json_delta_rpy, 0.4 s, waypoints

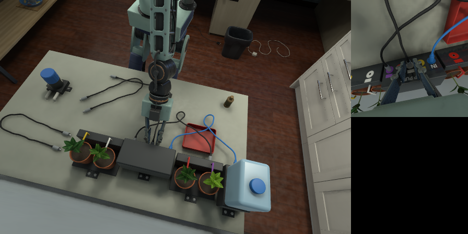R 599 258 60, 51 9 -86, -19 98 -1, 25. Base. Camera 790 371 703, -45 -10 -89, -37 93 8

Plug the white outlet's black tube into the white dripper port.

{"arm": {"position": {"x": -2.6, "y": -2.5, "z": 4.3}, "rotation": {"roll": -0.1, "pitch": 0.2, "yaw": -0.6}}, "base": {"forward": 0.2, "left": 0.0, "turn_left": 0.0}}
